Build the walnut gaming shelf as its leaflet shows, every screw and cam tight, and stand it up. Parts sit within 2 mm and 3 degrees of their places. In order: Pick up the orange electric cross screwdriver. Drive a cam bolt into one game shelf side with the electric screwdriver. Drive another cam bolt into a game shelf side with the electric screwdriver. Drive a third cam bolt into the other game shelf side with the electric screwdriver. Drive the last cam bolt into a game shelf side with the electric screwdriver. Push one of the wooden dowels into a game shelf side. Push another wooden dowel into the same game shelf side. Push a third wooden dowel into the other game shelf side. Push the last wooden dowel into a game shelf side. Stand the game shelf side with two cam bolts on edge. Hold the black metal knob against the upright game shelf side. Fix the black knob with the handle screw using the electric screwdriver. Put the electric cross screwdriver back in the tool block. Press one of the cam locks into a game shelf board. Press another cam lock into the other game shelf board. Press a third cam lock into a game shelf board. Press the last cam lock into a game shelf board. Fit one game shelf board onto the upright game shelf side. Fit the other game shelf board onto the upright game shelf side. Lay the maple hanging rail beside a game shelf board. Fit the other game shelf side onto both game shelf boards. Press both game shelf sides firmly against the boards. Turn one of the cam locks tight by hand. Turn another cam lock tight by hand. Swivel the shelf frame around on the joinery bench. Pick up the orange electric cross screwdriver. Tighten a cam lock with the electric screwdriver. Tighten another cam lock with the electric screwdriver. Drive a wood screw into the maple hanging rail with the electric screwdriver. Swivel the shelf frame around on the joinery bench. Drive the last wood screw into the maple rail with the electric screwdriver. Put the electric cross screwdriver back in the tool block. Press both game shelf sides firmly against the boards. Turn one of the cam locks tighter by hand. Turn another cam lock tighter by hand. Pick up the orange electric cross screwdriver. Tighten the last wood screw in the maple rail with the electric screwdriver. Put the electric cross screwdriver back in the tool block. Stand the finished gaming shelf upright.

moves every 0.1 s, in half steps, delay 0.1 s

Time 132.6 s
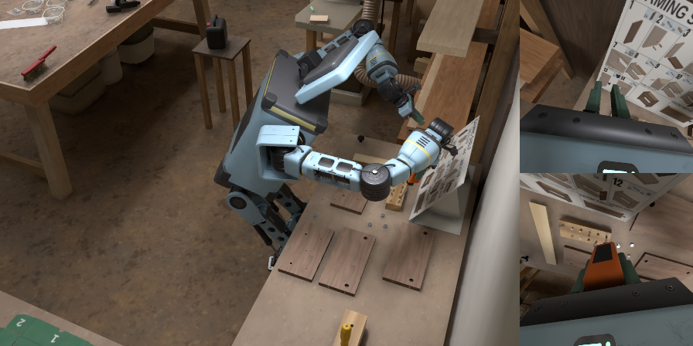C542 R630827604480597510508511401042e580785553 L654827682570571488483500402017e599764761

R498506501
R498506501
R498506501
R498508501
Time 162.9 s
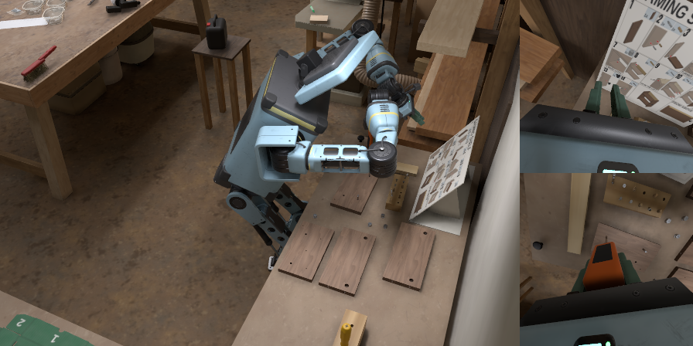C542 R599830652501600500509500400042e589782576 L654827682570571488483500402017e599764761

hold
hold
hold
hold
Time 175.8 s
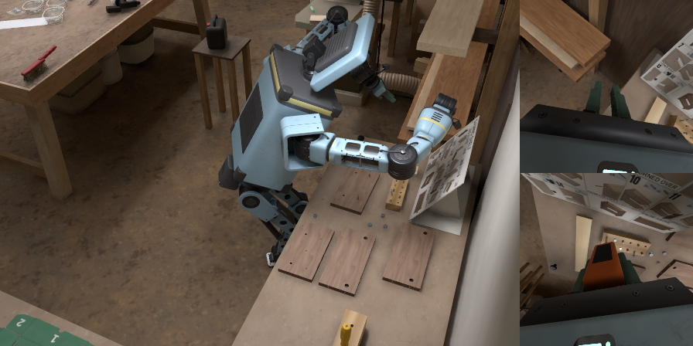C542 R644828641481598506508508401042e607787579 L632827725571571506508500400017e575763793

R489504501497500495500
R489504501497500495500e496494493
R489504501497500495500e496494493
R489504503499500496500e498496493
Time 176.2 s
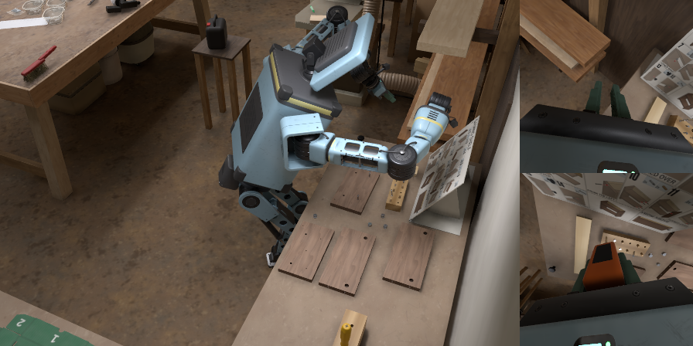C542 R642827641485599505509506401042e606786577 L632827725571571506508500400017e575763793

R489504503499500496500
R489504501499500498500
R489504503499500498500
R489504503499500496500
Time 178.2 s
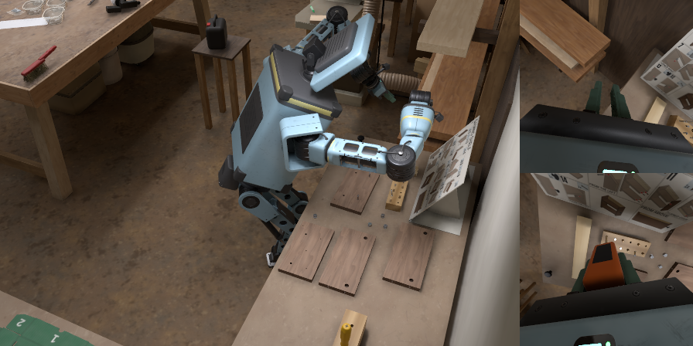C542 R634827643500600500509500400042e604784574 L632827725571571506508500400017e575763793

hold
R500496500
R500488500
R502472500
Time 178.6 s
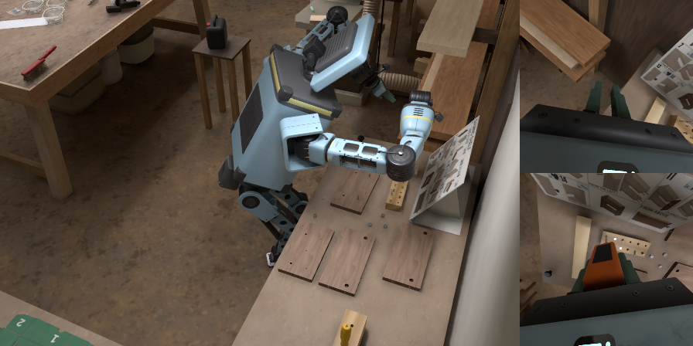C542 R634826643500600500509500400042e604784574 L632827725571571506508500400017e575763793

R499458498
R485448484499492498500
R470448464498482500500e476458465
R446466435500470500500e455464433
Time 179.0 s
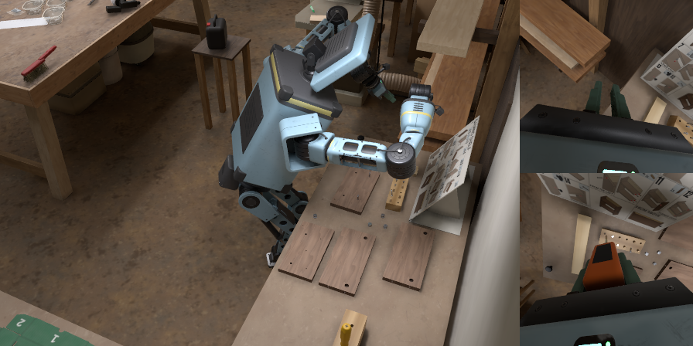C542 R631816640500600500515500401042e602778570 L632827726571571506508500400017e574763793

R427488414500460500500e438492408
R417508401500454500500e423516405
R421516404498454501500e420522408
R435520422498462501500
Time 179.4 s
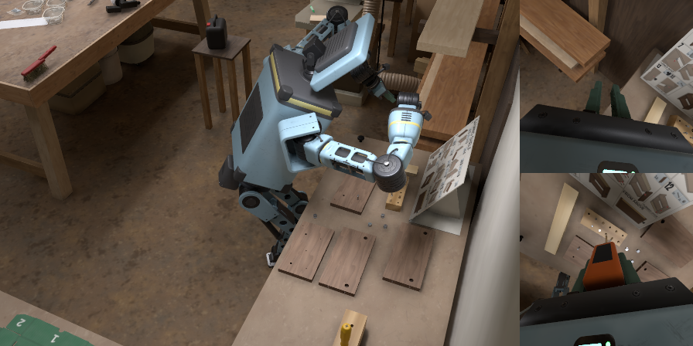C542 R616816622501600501542500409042e591778555 L632827725571571506508500400017e575763793

R452522445500472502500
R474514473500484502500
R492504492
hold
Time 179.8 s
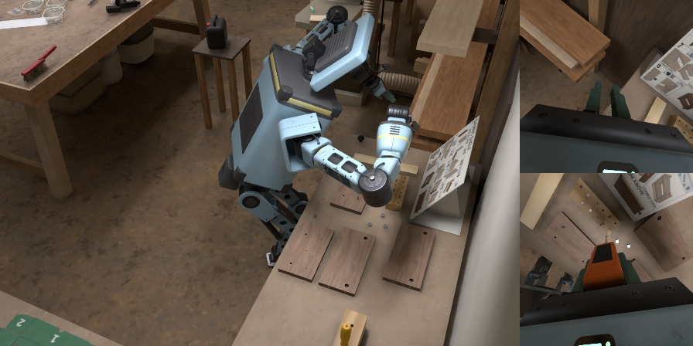C542 R607819613500600500557500418042e579782544 L632827725571571506508500400017e575763793

hold
B500500499
B497499492
B493498479
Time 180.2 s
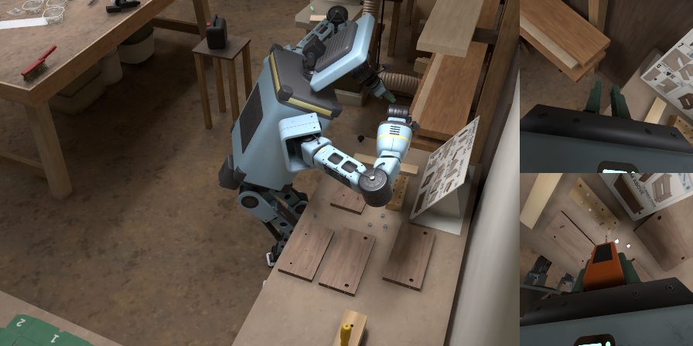C542 R607820612500600500557500418042e577782543 L632828724571571505508500400017e575763792

B488497465
B484497452
B480496441
B478496434
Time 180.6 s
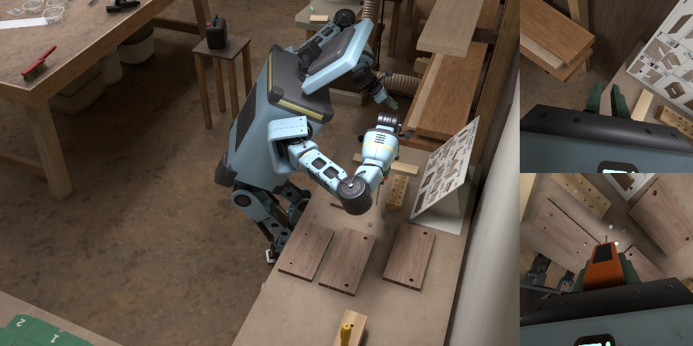C542 R594820599500600500547500412042e561782536 L632827708571571497496500400017e582763785

B477496430
B477496429
B477495432
B479496437
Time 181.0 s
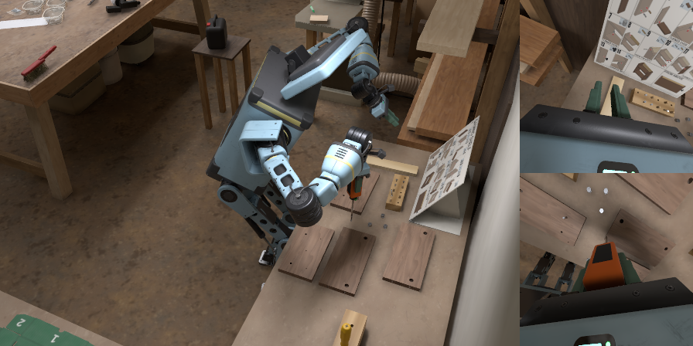C542 R566819581500600500527500404042e521782526 L627827679569571482475500403017e594763764

B482497446
B486497457
B490498471
B495499485
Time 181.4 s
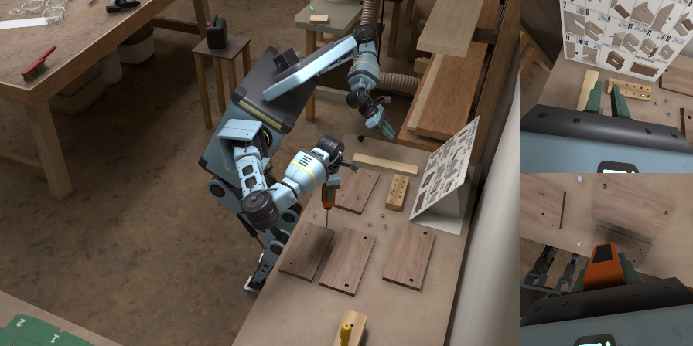C542 R543819571500600500512500401042e488782524 L619827659565571472461500408017e600763747

hold
hold
hold
hold
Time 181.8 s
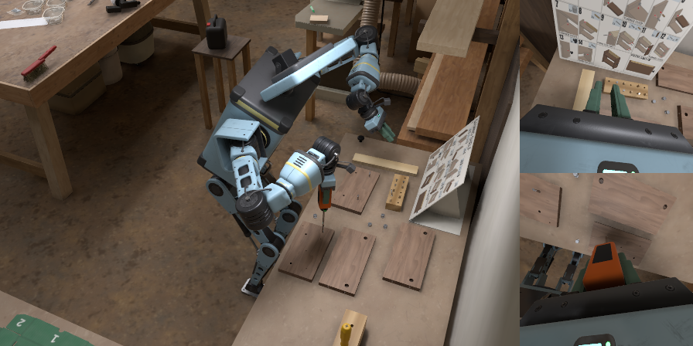C542 R542820570500600500510500401042e483782524 L618828657565571471459500409017e600763744

hold
hold
hold
R489512495500502500500
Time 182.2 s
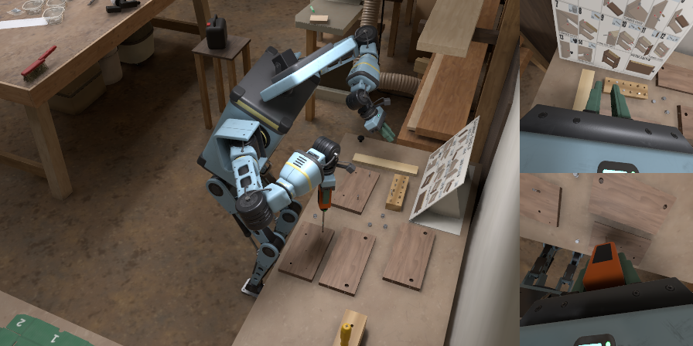C542 R542819570500600500510500401042e483782524 L618827657565571471459500409017e600763744

R478524490
R482518491500502500500
hold
hold
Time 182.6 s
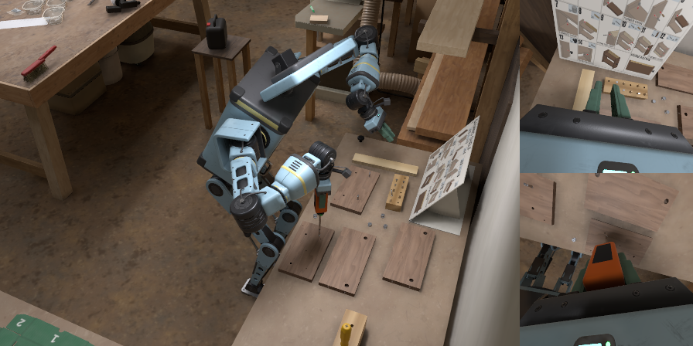C542 R538823569500600500509500400042e479784523 L618827657565571471459500409017e600763744

hold
hold
hold
R501506502
R505514505
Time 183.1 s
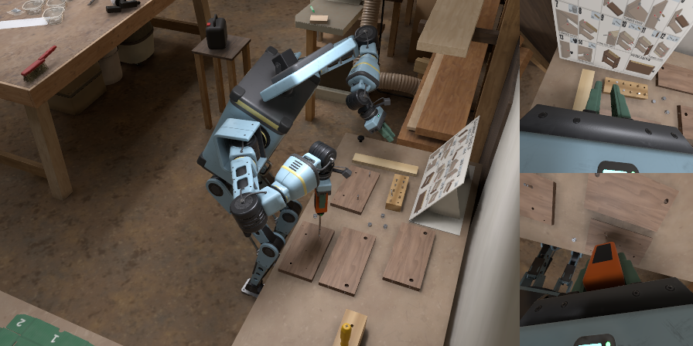C542 R539823569500600500509500400042e479784523 L618827657565571471459500409017e600763744

R505520505
R505520505
R503516505
R501510502
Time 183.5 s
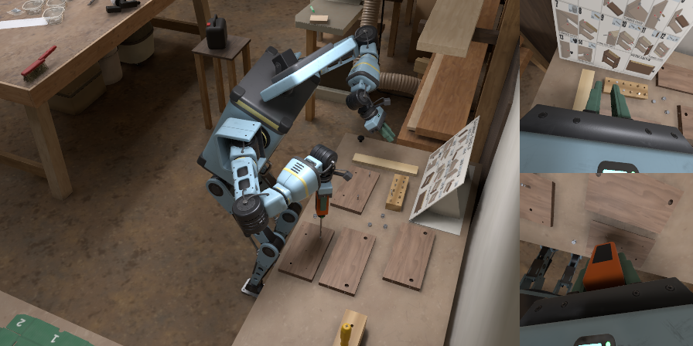C542 R540828570500600500509500400042e480785523 L618827657565571471459500409017e600763744

R500506500
hold
R498500500
hold
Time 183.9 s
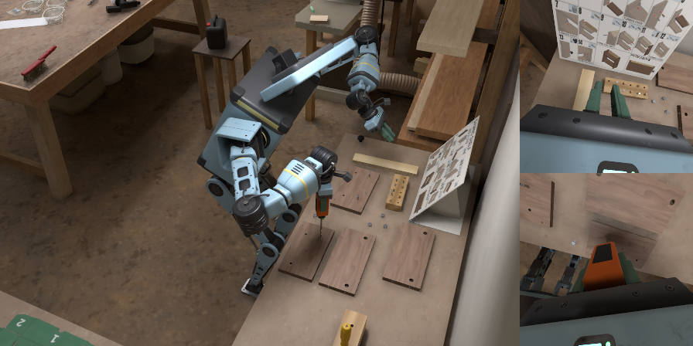C542 R540829570500600500509500400042e480786523 L618827657565571471459500409017e600763744

R500500500
hold
hold
R500504500
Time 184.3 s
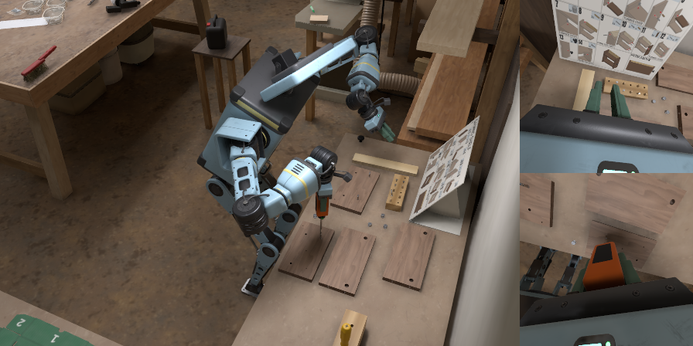C542 R540829570500600500509500400042e480786523 L618827657565571471459500409017e600763744

R500508500
R500512500
R500514500500500500500
hold
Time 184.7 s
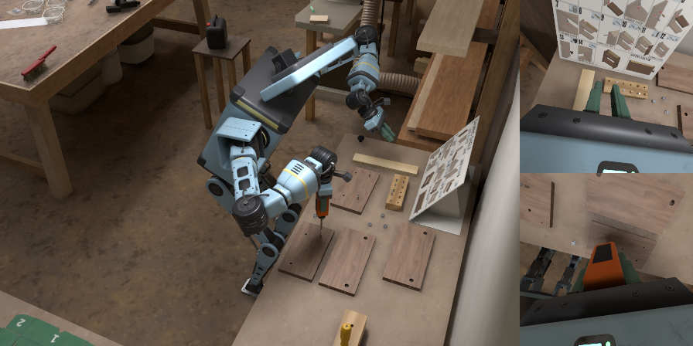C542 R540829570500600500509500400042e480786523 L618827657565571471459500409017e600763744

hold
R500514500
R500514500
hold
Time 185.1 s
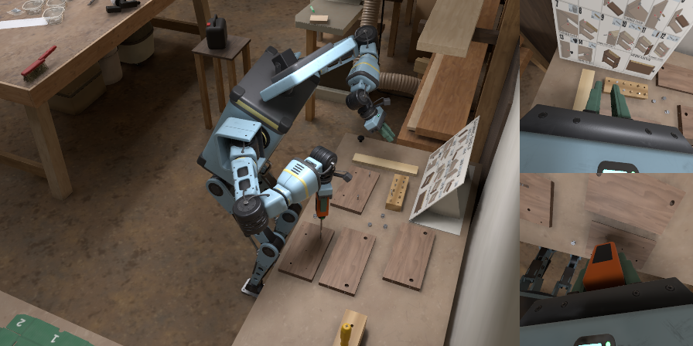C542 R540830570500600499510499400042e480786523 L618827657565571471459500409017e600763744

R500514500
hold
hold
hold
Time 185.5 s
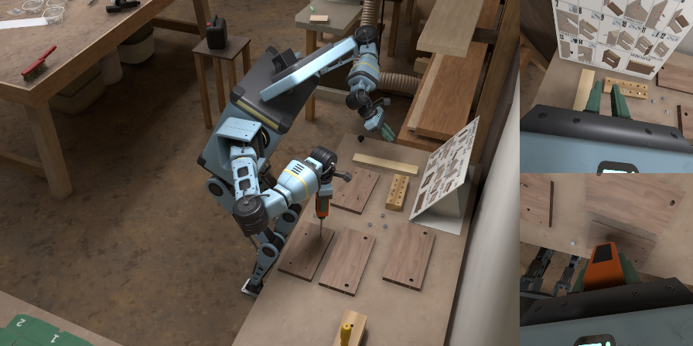C542 R540830570500600499510499400042e480786523 L618827657565571471459500409017e600763744

hold
hold
R499514498
R500520498
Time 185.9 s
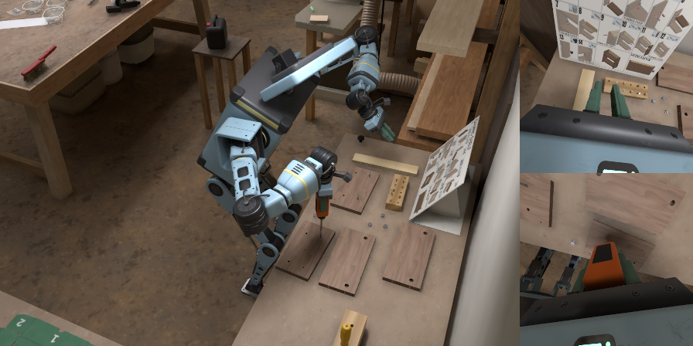C542 R540830570500600500510500400042e480786523 L618827657565571471459500409017e600763744

R500524500
R500526500
R500528498
R500528498
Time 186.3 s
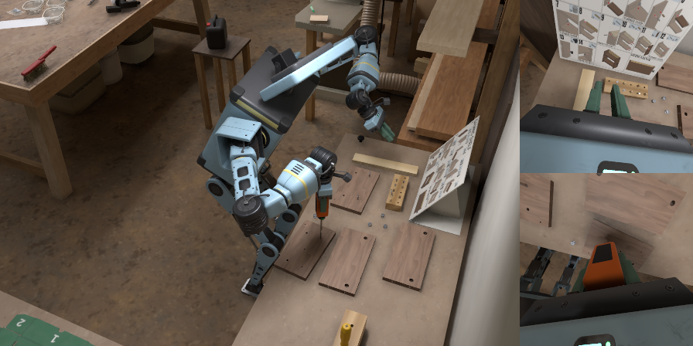C542 R540830570500600499510499401042e480787523 L618827657565571471459500409017e600763744

R500528498
R500528498
hold
hold
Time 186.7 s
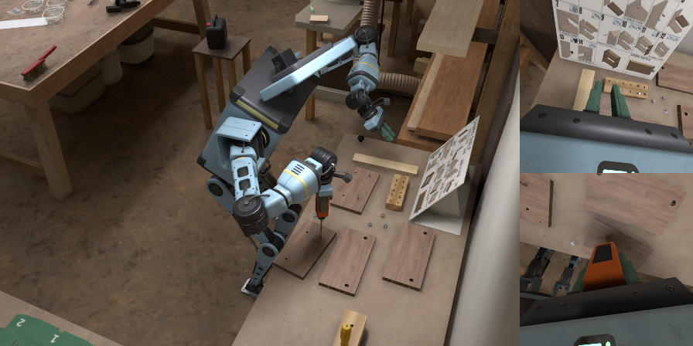C542 R540831570500600499510499401042e480787523 L618827657565571471459500409017e600763744

hold
hold
hold
hold
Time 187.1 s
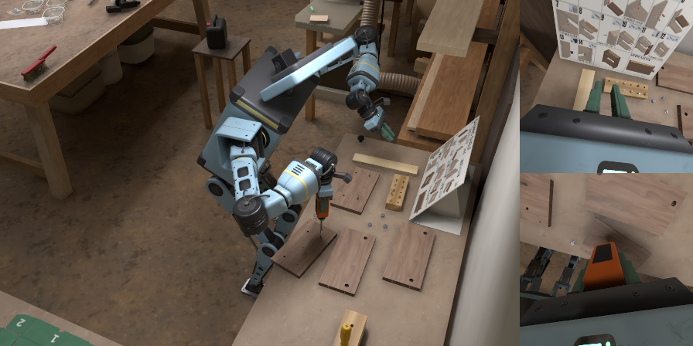C542 R540831570500600499511499401042e480787523 L618827657565571471459500409017e600763744

R499524498
R499526498
R500528498
R500530498
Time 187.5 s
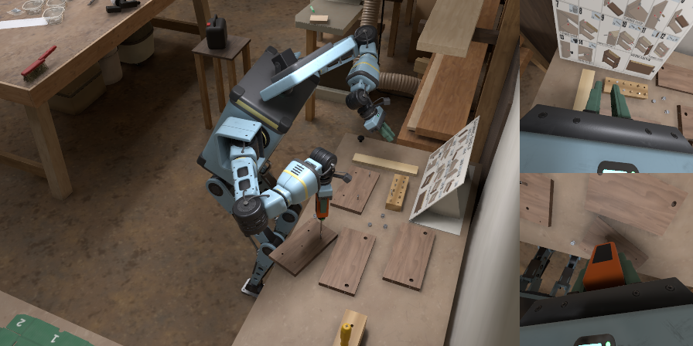C542 R540831570500600499511499401042e480787523 L618827657565570471459500409017e600763744

hold
R499532496
hold
hold
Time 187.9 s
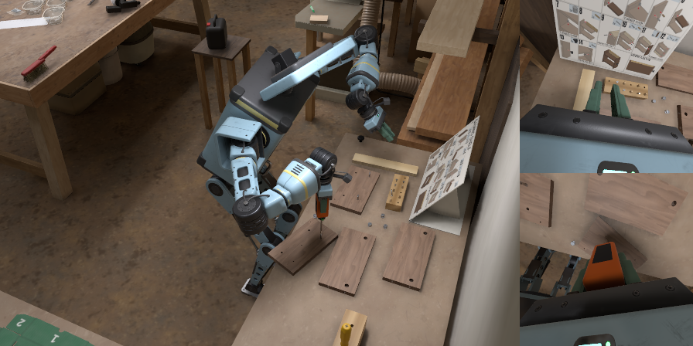C542 R540831570500600500510500401042e480787523 L618827657565571471459500409017e600763744

hold
R500526498
R500518498
R499504498
R500488498
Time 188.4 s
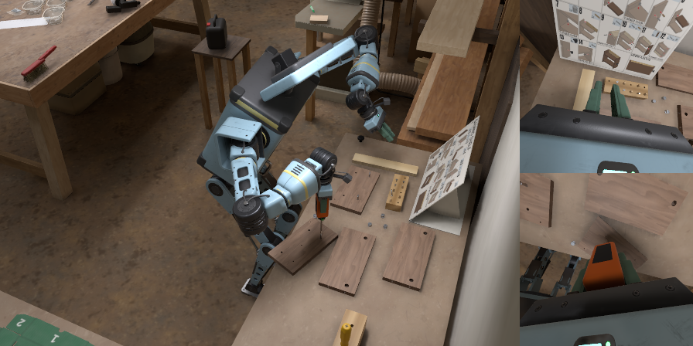C542 R540831570500600500510500401042e480787523 L618827657565571471459500409017e600763744

R505462503500504500500
R517444513498504500500
R553458536499510498500
R588480559500518500500e617480527
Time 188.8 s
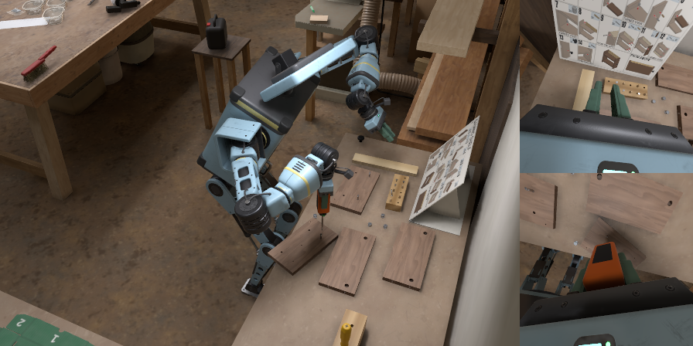C542 R543823572500600500506500400042e488784525 L618827657565571471459500409017e600763744

R606492570502520500500e628480540
R608494572502522499500e621482551
R605494574500522498500
R605496574500522498500
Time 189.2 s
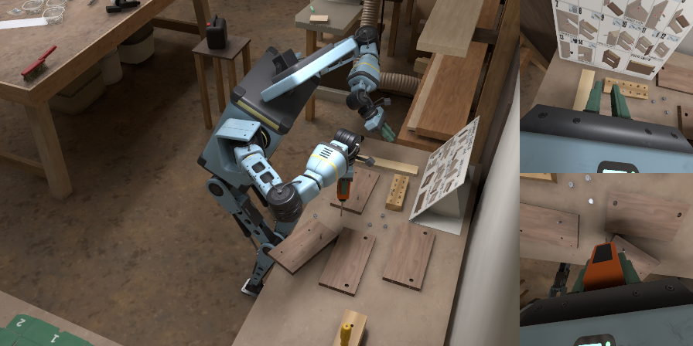C542 R566822587500600500490500400042e516780535 L618827657565571471459500409017e600763744

R608498572500522498500
R608496570500520500500
R606496572500520500500e583488589
R606496572500522498500e577486597
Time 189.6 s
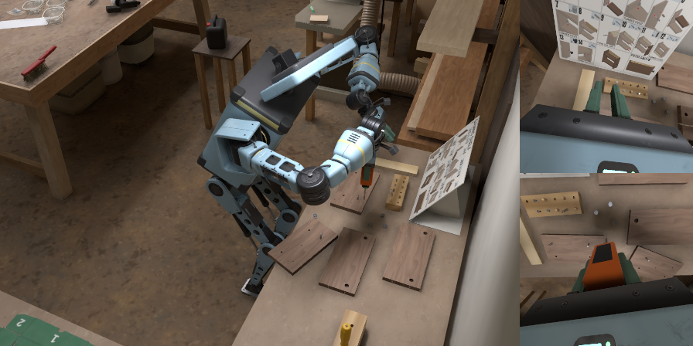C542 R586821600499600499477499403042e532779548 L618827657565571471459500409017e600763744

R602496569500522498500e568492601
R594498562502518499500e557494601
R573496547500514498500e537496581
R546496530500510498500e523492557
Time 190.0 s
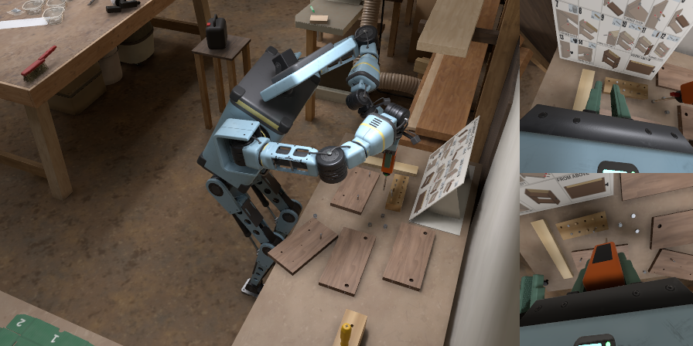C542 R609821615499600500462500408042e547777570 L618827657565571471459500409017e600763744

R521498514e510494527
Re501498504
hold
hold
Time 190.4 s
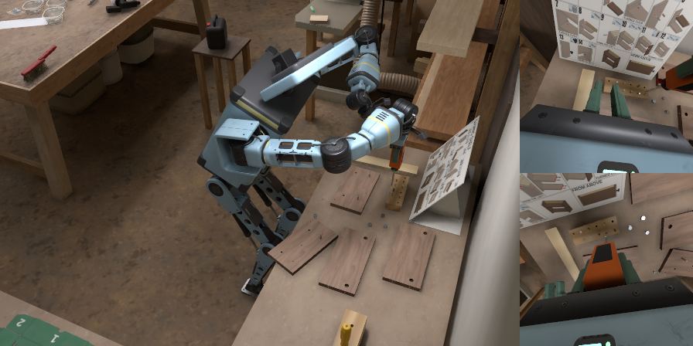C542 R615821619500600500458500409042e551776578 L618827657565571471459500409017e600763744

hold
hold
B500502500
B500508499
B500516498
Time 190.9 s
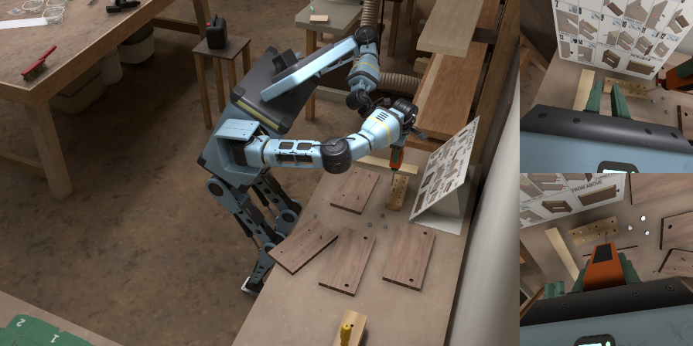C542 R615821619501600500458500409042e551776578 L618827657565571471459500409017e601763744

B499523498
B499528498
B499530497
B499530497
